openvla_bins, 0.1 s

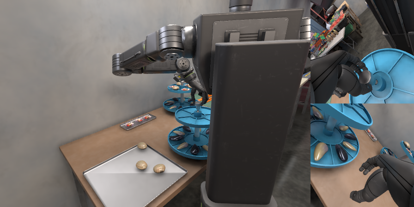R 425 73 977, 5 93 36, -87 -14 48, 49, tips 13 9 104, 20 70 105, 5 70 105, -8 34 55, -18 33 50. L 216 -3 852, 6 93 35, -82 -16 55, 25, tips 12 -17 105, 21 -55 106, 4 -54 105, -8 -36 47, -18 -35 43. Base. Camera 566, -5 -93 -35

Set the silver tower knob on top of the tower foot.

128 128 128 128 128 128 155 128 128 128 128 128 128 128 128 128 128 128 128 128 128 128 128 130 129 128 128 128 33 128 128 128 128 128 128 128 128 128 128 128 128 128 128 128 128 128 128
